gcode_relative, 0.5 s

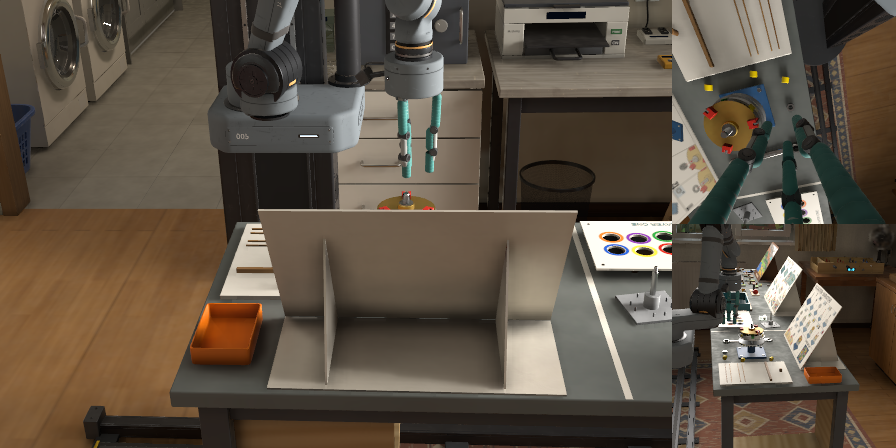R 297 312 951, 0 1 -100, -87 -49 0, 37. Base. Camera 1819 334 1593, -89 -10 -45, -9 100 -4

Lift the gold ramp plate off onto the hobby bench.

G91 G1 X77.0 Y-10.1 Z11.9 A0.4 B-0.1 C5.2 S37.3
